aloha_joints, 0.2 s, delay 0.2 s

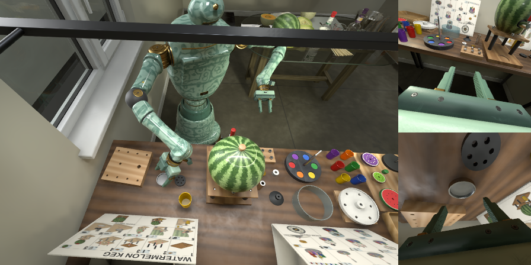R joints 103 39 -115 70 -145 104 -91, 610 -430 56, 4 -58 -82, 100 8 -1, 84. L joints 38 81 -64 136 -18 -38 -77, 479 247 96, 87 -39 -32, -42 -91 -2, 44. Torso joints 251. Base. Camera 958 -393 877, -51 23 -83, 40 92 1
[0.666, 1.405, -1.116, 2.374, -0.310, -0.661, -1.341, 0.40, 1.806, 0.680, -1.999, 1.228, -2.524, 1.816, -1.587, 0.76, 0.251, 0.000, 0.000, 0.000]

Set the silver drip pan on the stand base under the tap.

[0.666, 1.406, -1.116, 2.374, -0.310, -0.661, -1.340, 0.40, 1.736, 0.658, -1.985, 1.189, -2.526, 1.760, -1.536, 0.76, 0.251, 0.000, 0.000, -0.001]
